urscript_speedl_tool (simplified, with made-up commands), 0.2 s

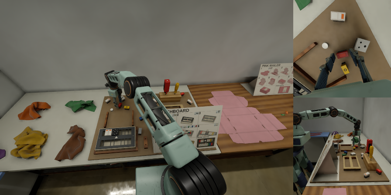R -241 719 615, 0 100 0, 28 0 96, 58. Base. Camera 780, 0 73 69, 100 0 0

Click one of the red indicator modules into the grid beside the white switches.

speedl(in_tool([-0.001, 0.000, 0.019, 0.00, 0.00, 0.00]), a=5)
rq_move(147)
set_base([0.000, 0.000, 0.00])
